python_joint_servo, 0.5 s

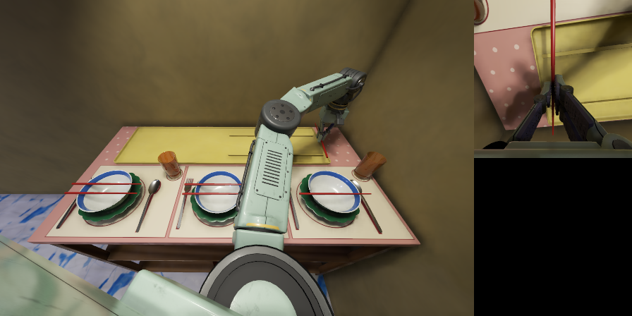R joints -14 103 98 51 -105 -92 -50, 885 -141 75, 1 0 -100, -22 98 0, 5. Torso joints 585. Base. Head 20 47. Camera 231 27 534, 64 23 -73, 34 -94 0
arm.servo_j([-0.236, 1.798, 1.711, 0.896, -1.829, -1.600, -0.865])
arm.gripper.move(0.005)
torso.move(0.585)
base.move(0.000, 0.000, 0.000)
head.move(0.349, 0.821)

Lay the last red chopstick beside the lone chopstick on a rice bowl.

arm.servo_j([-0.506, 1.876, 1.552, 1.551, -1.878, -1.599, -0.502])
arm.gripper.move(0.000)
head.move(0.346, 0.821)
